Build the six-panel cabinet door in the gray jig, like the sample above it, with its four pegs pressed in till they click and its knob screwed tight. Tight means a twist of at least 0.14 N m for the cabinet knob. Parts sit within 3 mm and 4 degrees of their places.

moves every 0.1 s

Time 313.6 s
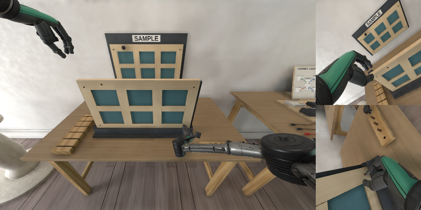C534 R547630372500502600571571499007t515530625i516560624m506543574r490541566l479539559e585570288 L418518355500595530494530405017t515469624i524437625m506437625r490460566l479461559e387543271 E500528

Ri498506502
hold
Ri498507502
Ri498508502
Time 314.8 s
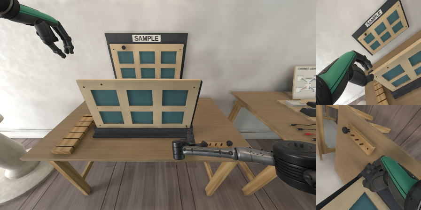C534 R552629357530505595542589482013t515528624i515567626m506544574r490541566l479539559e590572283 L418518355500595530494530405017t515469624i524437625m506437625r490460566l479461559e387542270 E500528

R510497490502524521500
R509497492503523522500
R509499494504523521500
R509500497505524520500e503502497
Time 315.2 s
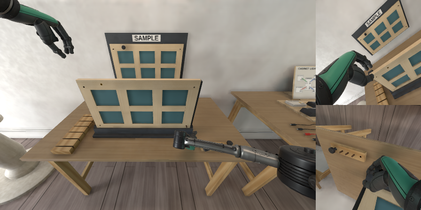C534 R557628353559516579504597477012t515528624i515566626m506543574r490541566l479539559e592574281 L418518355500595530494530405017t515469624i524437625m506437625r490460566l479461559e387542270 E500528

R509502499506524520500
R508502501507524520500
R507503502507524519500
R507503503508524519500
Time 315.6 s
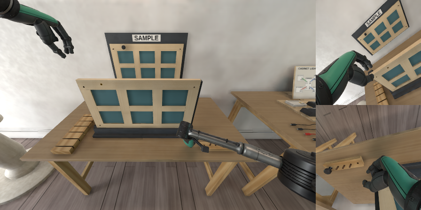C534 R561629352575528559472595490012t515528624i515566626m506543574r490541566l479539559e593576279 L418518355500595530494530405017t515469624i524437625m506437625r490460566l479461559e387542270 E500528

R507503503508524519500
R508503504508524518500
R507504505509524518500
R507503506509524518500
